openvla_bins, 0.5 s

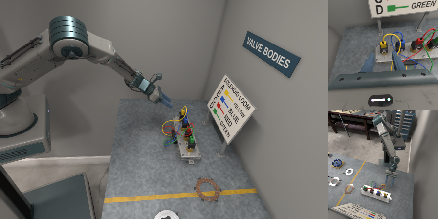R 27 -36 940, 75 48 46, 11 60 -79, 44. Base. Camera 684, 8 -80 -59

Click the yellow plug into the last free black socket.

115 119 120 128 128 128 102 128 128 128
